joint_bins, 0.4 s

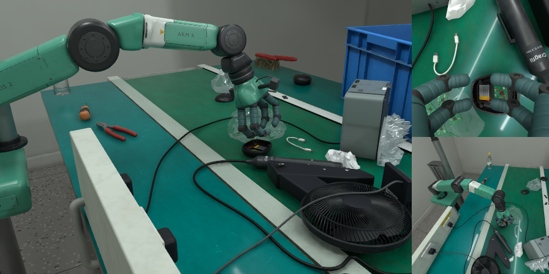R joints -83 64 37 -11 59 151, 190 747 52, 21 33 -92, 46 -86 -21, 24, tips 18 -20 131, 18 20 131, -18 20 131, -18 -20 131. Torso joints 636. Camera 918 223 420, -83 40 -39, 45 89 -4

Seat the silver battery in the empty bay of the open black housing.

128 125 131 128 128 128 54 128 126 128 128 130 128 128 130 128 128 126 128 128
